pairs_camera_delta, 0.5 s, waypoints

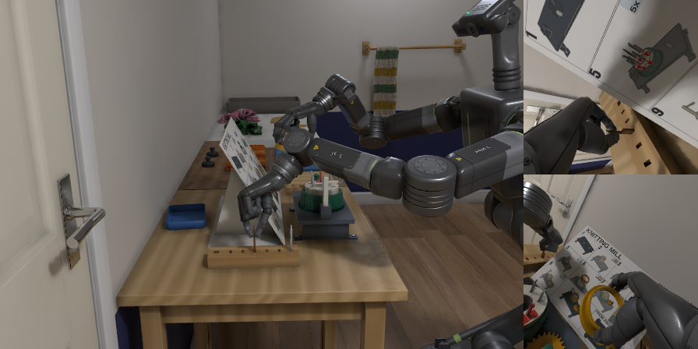R 93 -91 1426, -27 96 6, -89 -23 -39, 78, tips 15 1 124, 24 94 126, 6 95 125, -10 43 56, -22 42 51. L -17 130 1114, -3 99 -16, 100 3 2, 0, tips 17 -40 124, 17 -54 125, 6 -45 63, -10 -43 56, -22 -42 51. Base. Camera 498, -2 -96 -26

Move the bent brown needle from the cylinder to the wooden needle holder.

R: position x=+0 y=+0 z=+0 grip=-15 thumb thumb_x=+3 thumb_y=+42 thumb_z=-6 index index_x=-3 index_y=-23 index_z=+0 middle middle_x=+1 middle_y=-22 middle_z=-3 ring ring_x=+0 ring_y=-1 ring_z=+0 little little_x=+0 little_y=+0 little_z=+0 | L: position x=+0 y=+3 z=+1 rotation rx=-0.1 ry=+0.0 rz=+0.1 thumb thumb_x=+0 thumb_y=-6 thumb_z=-2 index index_x=+0 index_y=+6 index_z=-2 middle middle_x=+0 middle_y=+0 middle_z=+0 ring ring_x=+0 ring_y=+0 ring_z=+0 little little_x=+1 little_y=+1 little_z=+0
